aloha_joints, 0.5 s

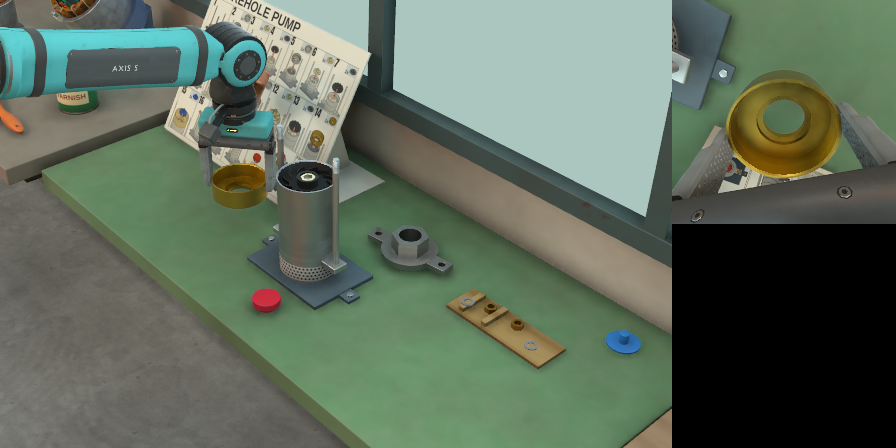R joints 0 16 88 0 76 -44, 814 -2 886, 0 0 -100, -69 72 0, 91. Camera 85 -1229 1779, 50 66 -57, 80 -60 0
[0.005, 0.276, 1.535, 0.004, 1.327, -0.770, 0.83]

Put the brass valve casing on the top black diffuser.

[0.032, 0.234, 1.345, 0.004, 1.559, -0.796, 0.75]
